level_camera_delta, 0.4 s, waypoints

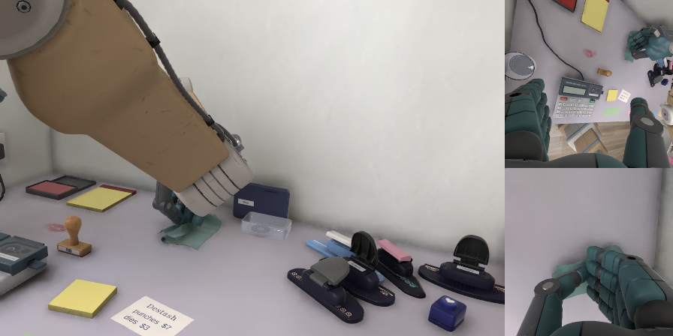R -135 384 880, 6 99 10, 52 -12 85, 0, tips 0 -12 179, 43 6 183, 14 6 183, -14 6 183, -43 6 183. L -529 156 736, 42 90 4, 91 -42 -2, 156, tips 0 97 180, 43 -93 183, 14 -93 183, -14 -93 183, -43 -93 183. Camera 426, 2 29 96, 100 -7 0

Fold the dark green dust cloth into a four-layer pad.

R500508500500500500501t500520490i500490496m500490496r500490496l500490496 L500500500
